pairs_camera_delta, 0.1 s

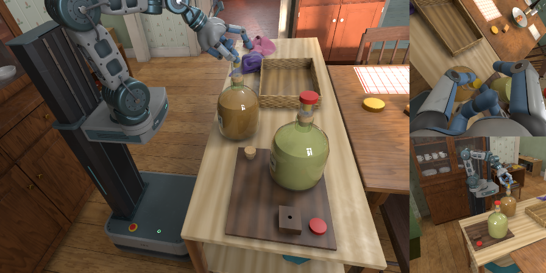R 105 -277 853, 72 46 52, 5 71 -70, 18, tips 0 -19 159, 56 0 158, 0 17 157, 24 0 98. Base. Camera 705, -12 -74 -66

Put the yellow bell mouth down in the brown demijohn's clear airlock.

position x=+0 y=+0 z=+0 rotation rx=+0.0 ry=+0.0 rz=-0.1 grip=-15 thumb thumb_x=+0 thumb_y=+5 thumb_z=-2 index index_x=+0 index_y=+0 index_z=+0 middle middle_x=+0 middle_y=-8 middle_z=-3 ring ring_x=+0 ring_y=+0 ring_z=+1 | base forward=+0 left=+0 turn_left=+0.0
